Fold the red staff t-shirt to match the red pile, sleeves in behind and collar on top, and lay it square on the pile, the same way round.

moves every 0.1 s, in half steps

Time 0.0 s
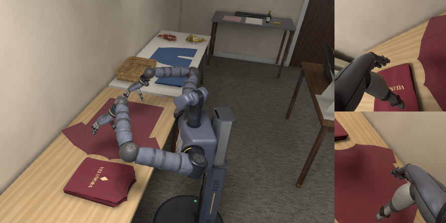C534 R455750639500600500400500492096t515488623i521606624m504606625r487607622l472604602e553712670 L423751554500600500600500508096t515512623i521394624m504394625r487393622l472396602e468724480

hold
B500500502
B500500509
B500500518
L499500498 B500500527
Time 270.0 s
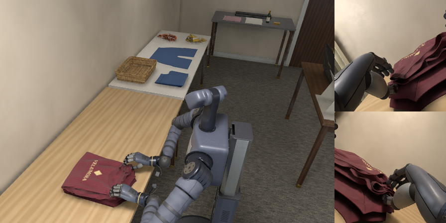C534 R456802534422562503438422503027t515527624i521569625m504569625r488567621l472569609e532774608 L447802483425562524559578482029t515475624i521432625m504432625r488431621l473430610e494761392

R514500496499500496500t500505499r500497500 L511502495499500496500
R514502498501502496500m500499500r500498500l500498500 L514502496499500496500
R516502498501502496500m500499500r500498500 L514500498499500496500
R516500498499500496500t500499500 L514502496499502496500
R518502497498500494500t500498501l500499500 L515502494498502494500
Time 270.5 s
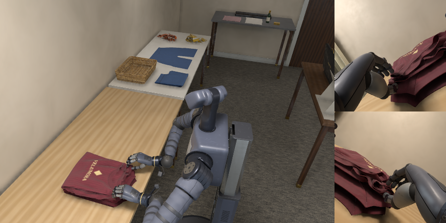C534 R460802533425566503434425503020t516531623i521566625m504567625r488563621l472565609e533775608 L451802482428566523563575480027t515474624i521432625m504432625r488431621l473430610e495760391

R517502495500502494500t499494501i500502500m500502500r500506500l500506500 L517502495498502494500
R519500495500502494500 L517500495496500495500
R521500494500502494500e500500500 L517500495496500493500t500501501
R522500496500500492500t500497500 L519500495498502492500
R524500496499500490500t500496500 L521500494497502490500e500490492
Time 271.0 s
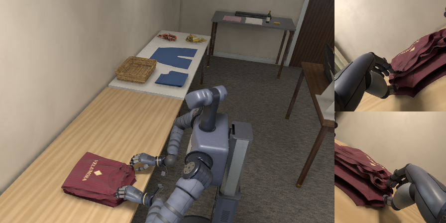C534 R466802532430571504429429504027t515526624i521568625m504569625r488569621l472570609e534775608 L456803480433571522568570478028t515475625i521432625m504432625r488431621l473430610e497759388

R525500493499502490500t500499500 L521498492497502490500
R521498494499502490500 L519498493497502490500
R517498495499502490500 L517500495495500491500
R512498497499502488500 L510498497495500489500
R506496498498502484500 L502494499494502485500
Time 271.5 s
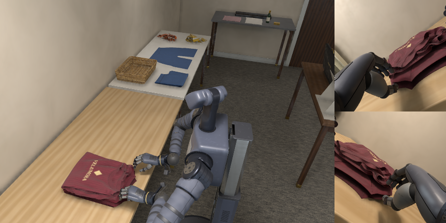C534 R472802531438578505422438506028t515525624i521568625m504569625r488569621l472570609e535777607 L461802479441578520574562474028t515475625i521432625m504432625r488431621l473430610e497757386

R500488500497502482500 L498486501493502483500
R496478501499502480500 L496478501495502481500
R496470501498500478500e473486499 L494472502492502479500
R496466501498500478500e468484498 L494468502492500479500
R496468501499502480500e472488495 L493468504492500479500
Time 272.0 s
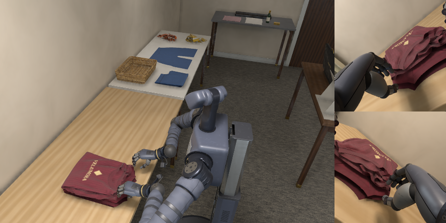C534 R471796531455589504411455508028t515525624i521568625m504569625r488569621l472571609e530774607 L460796479458589515584545470028t515475625i521432625m504432625r488431621l473430610e494750385

R496470501499502482500 L492470502493502481500
R494472500498500484500 L490472503494502485500
R490474501498500484500 L488474503494500487500
R486476504500500485500 L486476504494500487500e479470508
R485476504498500486500 L483476505496500486500
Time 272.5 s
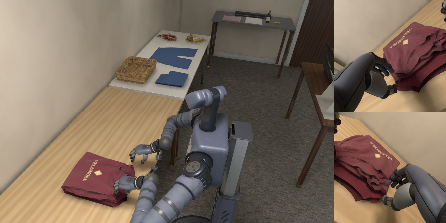C534 R469789531469595503405469509028t515525624i521568625m504569625r488569621l472571609e523771605 L457789480471595510589531467028t515475625i521432625m504432625r488431621l473430610e489741386

R483476505498502486500 L481478505496500486500
R481478505499502488500 L481478505494500487500
R478478504499500488500 L479478506495502489500
R477480506499500488500 L479478506495500489500
R477482506499500490500 L479480506495500489500
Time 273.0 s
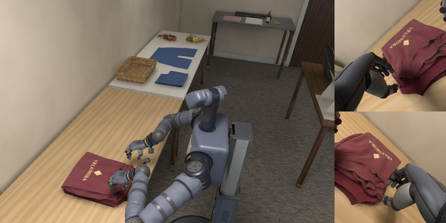C534 R464783533481598502402481510028t515525624i521568625m504569625r488569621l472571609e517767604 L452783481483598506592518466028t515475625i521432625m504432625r488431621l473430610e485735388

R479482506499500490500 L477482506497500490500
R479482506499500490500 L479484506498500492500
R479484506500500492500 L480484503496500493500
R480486503498500492500e483484498 L480486503496500493500
R485488504498502494500 L485488504498500492500
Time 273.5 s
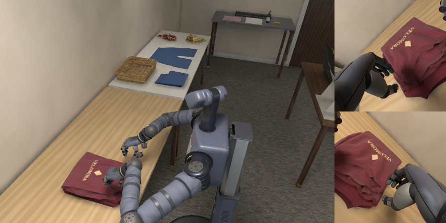C534 R459779534490600501401490510028t515525624i521568625m504569625r488569621l472571609e512764603 L447779482491600503593510465028t515475625i521432625m504432625r488431621l473430610e481731391

R492492502 L491492505
R498498501499500498500
hold
hold
R498502499500498500500t500495500i500505500m500504500r500505500l500505500 L498504501500502500500t500494499i500503500m500503500r500503500l500504500
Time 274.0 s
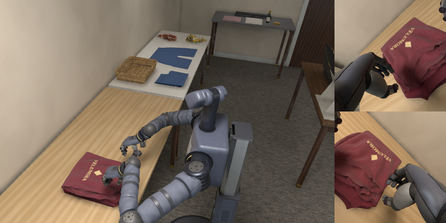C534 R458778534491600500401491510028t515525624i521568625m504569625r488569621l472571609e511763603 L446778483492600503593509465028t515475625i521432625m504432625r488431621l473430610e480730391

R494506500t500494500i500506500m500506500r500506500l500506500 L495508504500504500500i500504500m500504500r500504500l500505500
R492508500500498500500 L491510506500504500500i500504500r500504500l500505500
R489510499500496500500 L489510507500504500500t500497500i500504500m500504500r500504500l500504500
R487510499499496498500i500501500 L488512508500504500500i500504500m500504500r500504500
R489512499499496498500 L488514509500506500500t500495499i500503499m500501500e495498505
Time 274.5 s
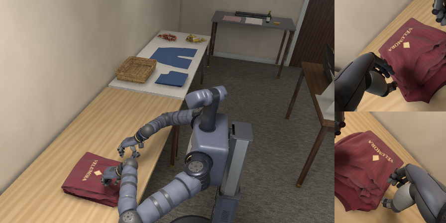C534 R455781534492600500401492507040t515520624i521574625m504575625r488575621l472576609e511763603 L443781485492600503592508461015t515468624i521438625m504438625r488437621l472436610e480731392

R489512497499494498500 L488514508500506500500t500499500i500502500m500502500
R487512497 L488512508501506502500t501494498i500503499
R487510497502496499500 L488514508500506500500t500501501i500500501
R487510497502494499500 L488512508500506500500t500495499i500502500
R487510499499496498500 L488512509500504500500t499504501i500498500m500499500
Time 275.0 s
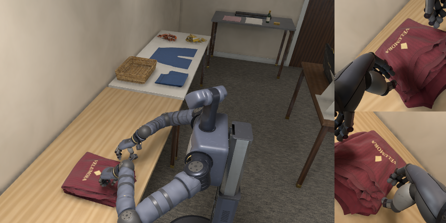C534 R452784533494600500400494502040t515519624i521574625m504575625r488575621l472576609e511763603 L439785487492600504589508456009t515464623i521441625m504439625r488438621l472437610e479732394

R490510501499496498500 L490510509500504500500t500503500i500499500m500500501
R491508498 L489508507501504502500t500504501
R494506500500498500500 L491508505501504502500
R498504499
hold
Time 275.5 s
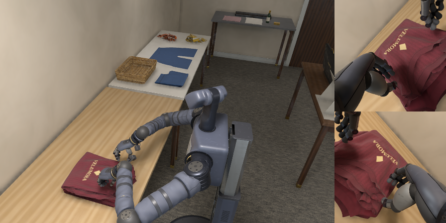C534 R450786533494600500400494500040t515519624i521574625m504575625r488575621l472576609e511763603 L437787488492600504588509453014t515468624i521439625m504439626r488438621l472437610e478733395

R500500500
hold
R500500500t500504500i500496500m500496500r500496500l500496500
R500506500t500512500i500488500m500489500r500489500l500488500 L502506499499500498500
R502512499i500488500m500489500r500489500l500488500 L502512501
R502518499499500498500t500504500i500498500m500496500r500494500l501495500 L502518501499500498500
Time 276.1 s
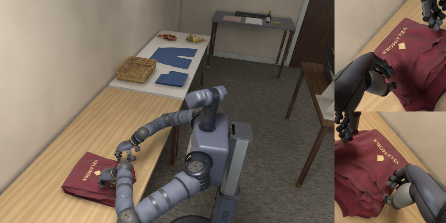C534 R450788533495600500400495500019t515530624i521563626m504565625r488564621l472565609e512764603 L438789488493600504588508453014t515468624i521439625m504439626r488438621l472437610e478734395

R502522499t501508498i500495498m500498499r500496500l501497500 L504520501499500496500
R504524499t500501500i500497500m500497500 L504522501499500496500
R504526499499500498500t500502500 L504524501499500496500
R504526499t500498501i500502501m500501501 L504526501497500497500
R504526499499500498500t501512497i500494498m500498499 L504526501497500497500
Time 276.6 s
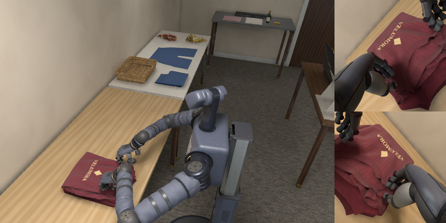C534 R451795532496600500400496500016t515532624i521562625m504563625r488562621l473564609e514767602 L439796489496600502588504453014t515468624i521439625m504439626r488438621l472437610e478736397

R504528499t500501500i500499500m500499500 L504524499499500496500
R504526499501500498500t500504499i500496499m500498499r500495500l500495500 L504524499499500496500
R504524499501500496500t499495502i500503501m500499501r500499500l499500500 L504524499
R504522499t500502500i500499500m500499500r500496500l500496500e503500503 L502520501499500498500e495502505
R502518499499500498500t501508498i500496499m500498500r500497500 L502516501499500496500
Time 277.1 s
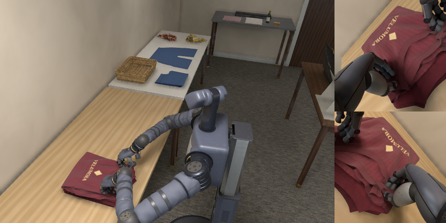C534 R452802532499600500400499500009t515536624i521559625m504561625r488559621l472561609e516768602 L440802488499600501588501453014t515468624i521439625m504439626r488438621l472437610e478739398

R502514501499500498500t500498500i500501500m499500500r500502500l500502500 L502514499
R506510500m500501500 L504508499
R508504500t499493502i500504501 L506504498m500500499
R508502500t500497501i500503501 L506502498
R511502501i500503501 L508502498
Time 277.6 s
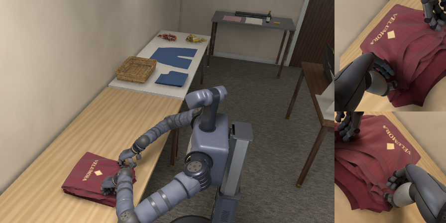C534 R453803532499600500400499500014t515533624i521561625m504562625r488561621l472563609e517769603 L441803488500600501588500453014t515467624i521439625m504439625r488438621l472437610e478739398

R513502501m500499500 L510502497i500501500
R515502500 L510502497
R515504500i500499500m500498500 L509502495
R515504500i500498500 L509502495
R517504502 L509502495
